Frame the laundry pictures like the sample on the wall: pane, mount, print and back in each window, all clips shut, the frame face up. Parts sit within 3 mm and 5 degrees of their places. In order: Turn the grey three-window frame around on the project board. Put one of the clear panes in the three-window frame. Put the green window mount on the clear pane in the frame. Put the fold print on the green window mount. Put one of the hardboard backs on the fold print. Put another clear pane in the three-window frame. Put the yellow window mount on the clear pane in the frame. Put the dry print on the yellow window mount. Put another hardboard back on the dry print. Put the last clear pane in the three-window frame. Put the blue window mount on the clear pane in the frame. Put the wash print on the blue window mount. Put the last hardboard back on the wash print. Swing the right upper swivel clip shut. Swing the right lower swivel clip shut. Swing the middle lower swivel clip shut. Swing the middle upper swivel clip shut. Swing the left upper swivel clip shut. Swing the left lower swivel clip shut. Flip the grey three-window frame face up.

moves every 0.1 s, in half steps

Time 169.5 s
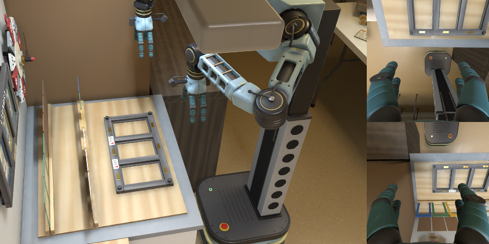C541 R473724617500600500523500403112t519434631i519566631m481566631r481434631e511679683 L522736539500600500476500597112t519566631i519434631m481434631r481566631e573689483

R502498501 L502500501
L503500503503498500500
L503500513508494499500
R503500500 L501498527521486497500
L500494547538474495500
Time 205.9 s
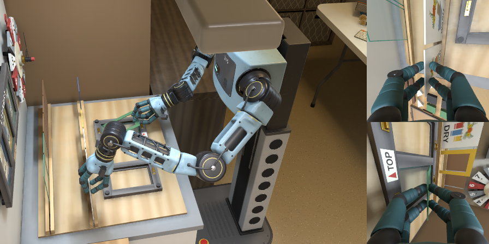C541 R468789583416550477453413486000t519493630i519507630m481507630r481493631e539763668 L441771475464593491590537523004t519509631i519489631m481490631r481509631e534743476

R493508499499498489500 Lt500494500i500505500m500505500r500495500
R490508499500498487500 L502498501i500505500m500501500r500499500
R488508498502498488500 Lt500497498i500504498m500506497r500494497
R491506498501500493500 Lt500495496i500510495m500511494r500489494
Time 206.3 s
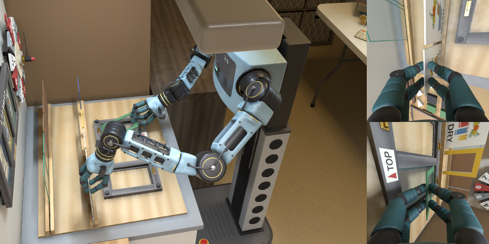C541 R466791582420555476447417485000t519493631i519507630m481507630r481493631e537763668 L441771476464593491590537523000t519507631i519490632m481491632r481507632e534743476

Lt500492495i500514493m500515493r500486493
R500500500 Li500512494
Lm500513494
hold
Rt500506497i500493497m500494498r500509496
R502500501501502498500t500502499i500497499m500498499r500503499
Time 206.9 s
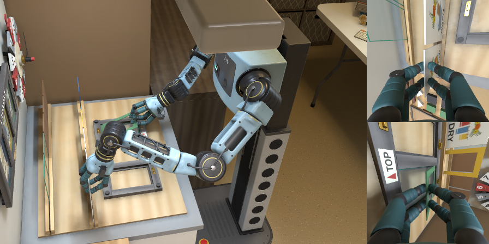C541 R466791582420556477446417485000t519493631i519507630m481507630r481493631e536763667 L441771476464593491590537523000t519506630i519491631m481492631r481506631e534743476

R502500501504506495500t500499500i500501500m500501500r500499500
R503502500504506493500t500497500i500503500m500503500r500497500
R503502500503504490500t500495500i500505500m500505500r500495500 Le499496494
Rt500485500i500516501m500517501r500485500 Le502488486
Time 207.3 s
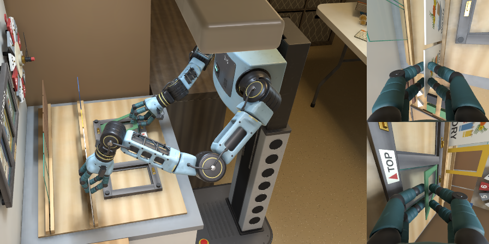C541 R466792582422560480442420485006t519488631i519511630m481511630r481488631e536765665 L441771476464593491590537523000t519506630i519491631m481492631r481506631e534743476

Rt500487500i500514501m500513501r500487500 L502498501e504480480
R500498500501500496500i500510500 L503496500e504476477
R493500499504500485500i500504500 L504484501502500501500e504480483
R488500498507500472500 L513474503500500503500
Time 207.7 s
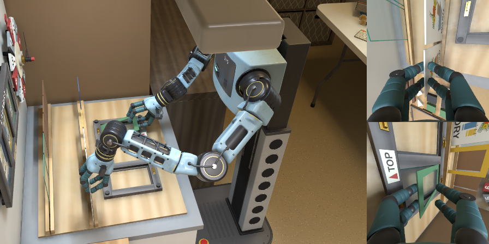C541 R465792582426564481438423484030t519477631i519523631m481522631r481477631e535765664 L441770476464593491590537523000t519506630i519491631m481492631r481506631e534739472

R487502497510500464500 L535462511499500510500
R491506498512500458500 L564460517496500517500
R498508499512500458500 L596474526493500528500
R506510499512500458500 L619490532490500536500
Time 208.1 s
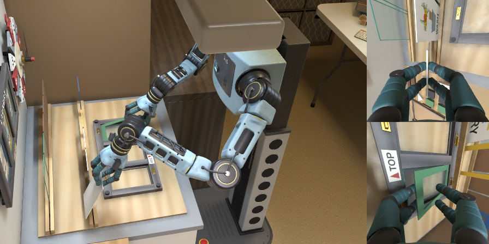C541 R464793582441579485423439480030t519477631i519523631m481523631r481477631e528767658 L449764478456589489586546522000t519506630i519492630m481493630r481506631e544741466

R512508502511500462500 L632504542489500541500
R513508503509500468500 L624510557491500539500
R516504506505500478500 L590514589491502532500
R518502507 L552518616494502523500
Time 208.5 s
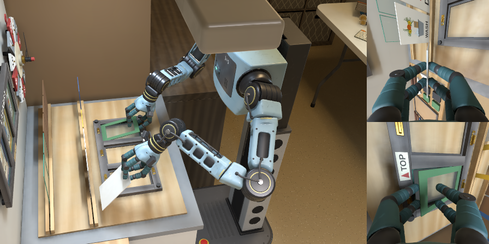C541 R467795582458590489412457478030t519477631i519523631m481523631r481477631e524767653 L470766488435574483572567518000t519506630i519492630m481493630r481506631e569742459

R519490508 L519520633495502519500
R515480510500500500500 L502520638497500516500
R492468506499500504500e485494503 L497518638498500514500e446570574
R461458504498500509500 L495516640497500513500e442564582
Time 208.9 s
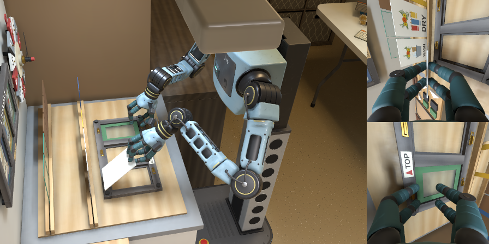C541 R468792583459590489412457478030t519477631i519523631m481523631r481477631e525767653 L471769509429568482566573517000t519506630i519492630m481493630r481506631e564754469

R428446499497500513500 L494516638497500513500e444556586
R409436500496500515500 L494518638497502513500e449552593
R400430498496500517500 L495518637498502514500e452544595
R398428498496500517500 L495518637498502514500e456538596
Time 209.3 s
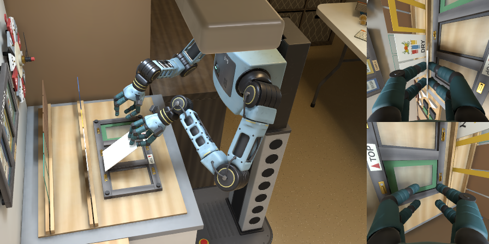C541 R452781583451586488417449479030t519477631i519523631m481523631r481477631e516765651 L470773535423561480559579515000t519506630i519492630m481493630r481506631e555763485

R398426498495500519500 L496518635497500513500e458528600
R398426498495500519500 L495518637497502513500e461520603
R398426498495500519500 L496520635496500515500e465514604
R398428498495500519500 L496520635496502515500e468508604
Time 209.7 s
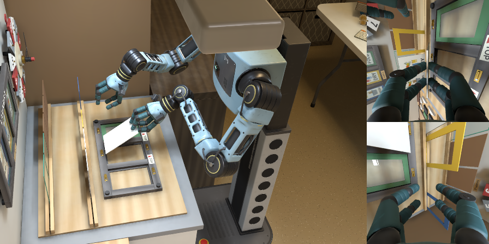C541 R433768583442580485422440480030t519477631i519523631m481523631r481477631e506760647 L469776559419554478552584513000t519506630i519492630m481493630r481506631e548767503

R395434495496500517500 L495518631497502513500e471502603
R391442493496500517500 L497516622498502512500e476494597
R388460487496500515500 L498514600499502510500e479490579
R388482482495500512500 L499510572499502507500t500493497m500511495r500486493e479486553
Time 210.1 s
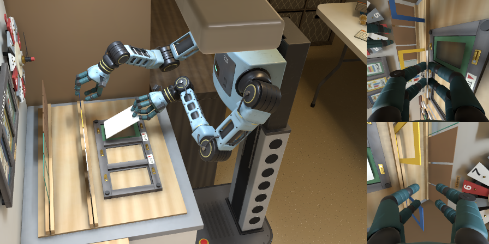C541 R414759582436575484427434482030t519477631i519523631m481523631r481477631e497754642 L468779579415548478546588512000t519506630i519492630m481493630r481506631e544767520

R390504476498500509500 L499508538e484490526
R391522471
R395530470
R398534469499500504500
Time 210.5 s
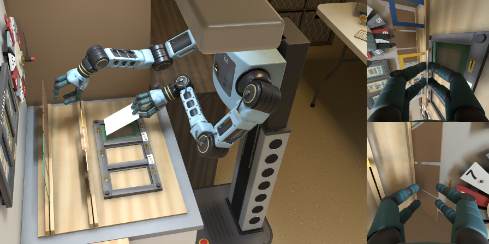C541 R395763578434573483429432482030t519477631i519523631m481523631r481477631e490746633 L468779582414547478545588511000t519506630i519492630m481493630r481506631e542766524

R404536472
R416538476
R444540482
R474538491
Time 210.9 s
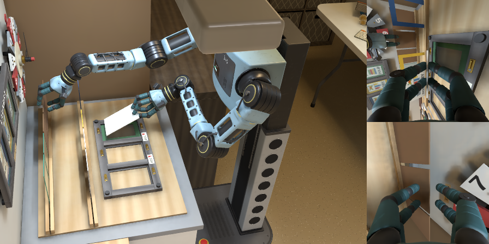C541 R381769574433573483429431482030t519477631i519523631m481523631r481477631e484736622 L468779582414547478546588511000t519506630i519492630m481493630r481506631e542766524

R494528498
L503498500
L503498500
hold
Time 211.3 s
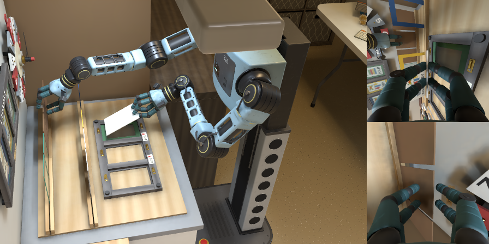C541 R380772574433572483430431482030t519477631i519523631m481523631r481477631e484736620 L468779582414547478546588511000t519506630i519492630m481493630r481506631e542766524

hold
hold
hold
R504498498 L503500497
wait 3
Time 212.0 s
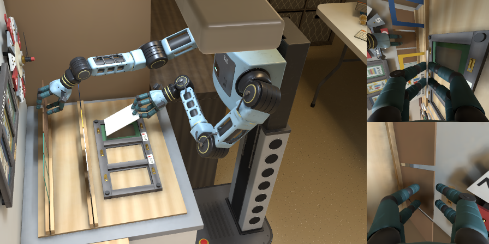C541 R380772574433572483430431482030t519477631i519523631m481523631r481477631e484736620 L468779582414547478546588511000t519506630i519492630m481493630r481506631e542766524

Rt500501500i500499500r500501500 L503500500
R504498498t500504500i500495500m500496500r500505500 L504514501497498500500e492496501
R504500498 L506528502493498499500e492494504
Rt500504500i500495500m500496500r500505500 L504538501e495496503
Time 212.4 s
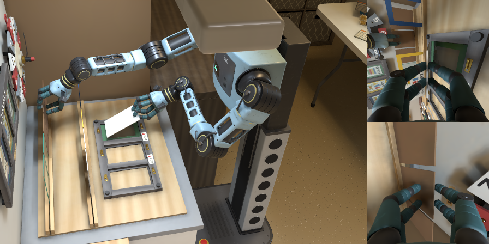C541 R380772574433572483430431482023t519480631i519519631m481520631r481481631e484736620 L468782582415547476546588510000t519506630i519492630m481493630r481506631e541765524

Rt500504500i500495500m500496500r500505500 L504538501e500500503
Rt500504500i500495500m500496500r500505500 L502532501500500497500e497500500
Rt500504500i500495500m500496500r500505500 L500524503503502497500e493498499
Rt500504500i500495500m500496500r500505500 L497514503504502495500e496498499
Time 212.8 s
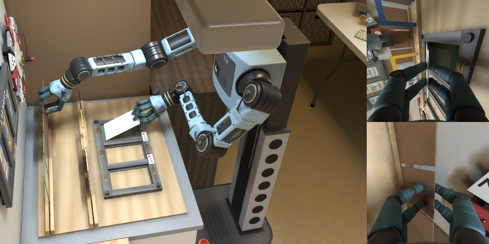C541 R380772574433572483430431482013t519485631i519514631m481515631r481486631e484736620 L468788583415548476547588509000t519506631i519493630m481493630r481506631e541765524

Rt500504500i500495500m500496500r500505500 L496508502505502494500i500509496r500485492e503502500
Rt500504500i500495500m500496500r500505500 L493506499506502492500e506504499
Rt500505500i500500499m500496500r500500499 L493504496508502491500
Rt500502499i500495498m500496499r500505498 L490506494508502491500
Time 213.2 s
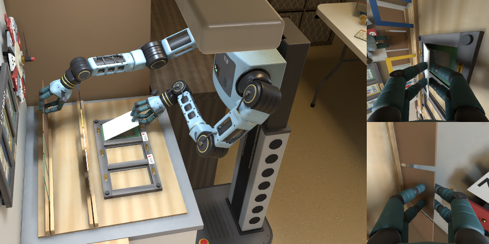C541 R380772574433572483430431482008t519488631i519513632m481513631r481487632e484736620 L467789583417552479551585512000t519506631i519493630m481493630r481506631e541766524

Rt500504497i500489495m500492496r500511495 L488506493506502490500
Rt500507496i500485493m500488494r500515493 L491506495
Ri500486494m500489495r500514494
Ri500488495m500491496r500513495
hold
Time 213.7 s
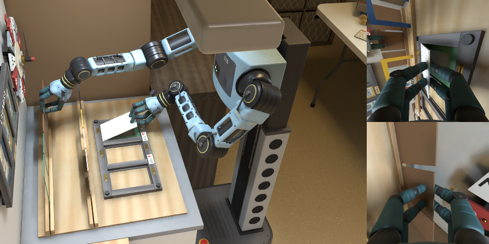C541 R381772574434573483429431482004t519489630i519510630m481510630r481489631e484736620 L465790582419556480554583513000t519507631i519493630m481493630r481506631e541766524

hold
Rt500505498 L501500498501498498500t500496498i500504498m500505498r500492496
L501500498501496496500t500499500i500499500m500499500r500499500e489492501
L501500498504498493500t500502500i500498500m500498500r500502500e487492500
L501500498503498490500t500504500i500496500m500496500r500504500
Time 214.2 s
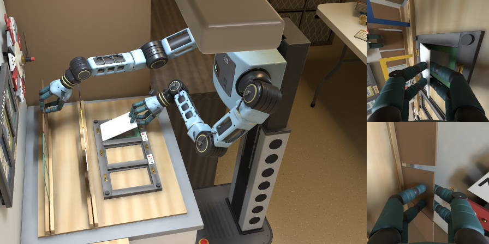C541 R380772574434573483429432482004t519489630i519510630m481510630r481489631e484736620 L465790582421558479556582514000t519508631i519491630m481491630r481508632e540765524

L495500496505500481500t500511499i500489500m500490500r500512499
L490500497509500471500t500515500i500486501m500485501r500516500e479486506
L490502497511500462500t500511500i500490501m500489501r500512500e474482507
L491506498512500458500i500494501r500506500e466478506
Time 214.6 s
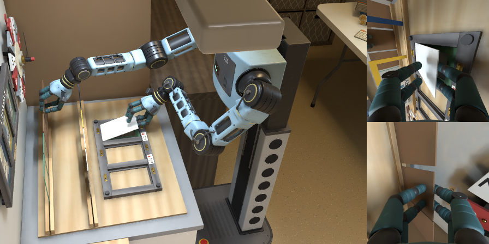C541 R380772574434573483429432482004t519489630i519510630m481510630r481489631e484736620 L464791582430569482567572518026t519522631i519479631m481479631r481521631e537763525

L498508499513500456500e466478506
L503510500512500458500e471478507
L510512501512500461500e475480505
L514512502510502466500e476482501
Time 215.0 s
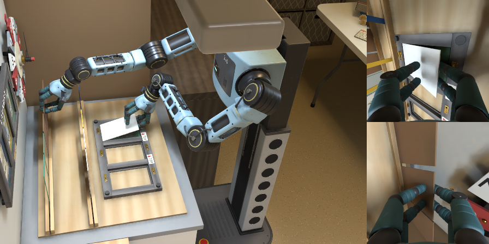C541 R380772574434573483429432482004t519489630i519510630m481510630r481489631e484736620 L464793582448584486581554521029t519523631i519477631m481478631r481523631e533759526

L519510503506500477500e484488497
R503496500 L520502504
R504484501 L523492504
R507472501 L523480501500500500500
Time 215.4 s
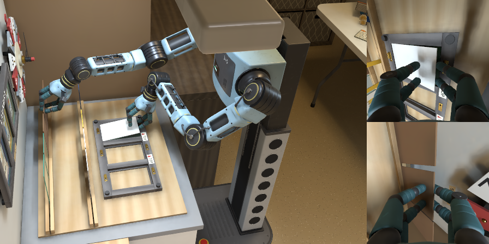C541 R380772574434573483429432482004t519489630i519510630m481510630r481489631e484736620 L468795583459591489588542523030t519523631i519477631m481478631r481523631e531758525

R514468502500500500500 L508472478500500503500
R526472503501500496500 L490466450498500506500
R548478509r500514494 L471460419498500509500
R571482515503498497500 L463454398497500510500
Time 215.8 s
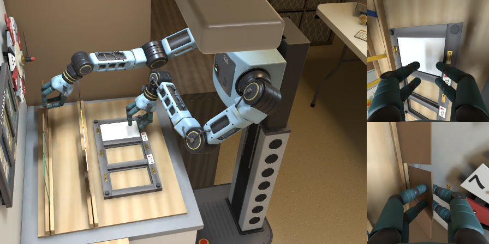C541 R384767575435574484428433482000t519490629i519506629m481508629r481493629e485738623 L467789576457590489587545523030t519523631i519477631m481478631r481523631e531759520

R596488526502500501500i500494497r500508496 L459450387497500513500
R613494530499500504500i500495498 L457448386496500515500
R624500533498500506500e558570583 L457448386496500515500
R626504533498500509500 L456448385495500512500
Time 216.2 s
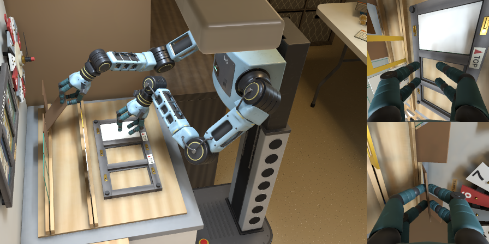C541 R401766579433573483430431482000t519490629i519506629m481509629r481493629e493751635 L459781557450586488583551522030t519523631i519477631m481478631r481523631e531758507

R626508533498500509500 L456448385495500512500
R628508531497500510500 L456448385495500512500e502474426
R628508531497500510500 L457448383494500513500
R628508531497500510500 L457446383496500515500
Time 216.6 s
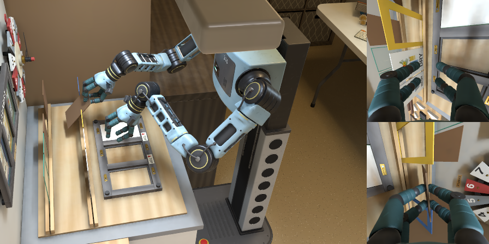C541 R423767584429568482434427484000t519490629i519506629m481509629r481493629e506760649 L450772537444582486579557520030t519523631i519477631m481478631r481523631e531754494

R626508533497500510500 L458448384497498513500
R628510531498500512500 L457448386497498513500
R627518520497500513500 L454450386497500513500e511480459
R624528505496500517500 L450454388494500513500e507478464
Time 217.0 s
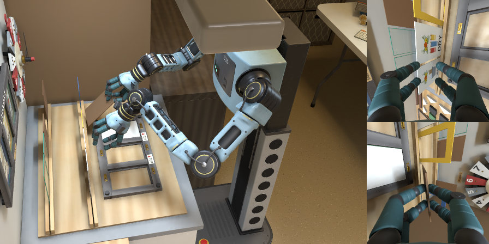C541 R444768589424562481440422485000t519490629i519506629m481509629r481493629e522763661 L442763518438577485575563519030t519523631i519477631m481478631r481523631e533750484

R613540483495500522500 L437466398495500512500
R602548468494500523500 L421482410495500512500
R581542466495498522500r500507497 L406504432497500513500
R560532472494498516500e547504503 L395520448497500513500
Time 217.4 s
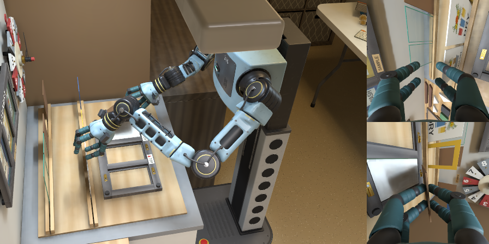C541 R461775585417551479451414487000t519490629i519506629m481509629r481493629e537765665 L429759502434573484571568518030t519523631i519477631m481478631r481523631e531746482

R536518485497498510500e523500504 L390530463497500510500
L391536471498500509500
R506502499 L396538475498500509500
L406540479498500509500
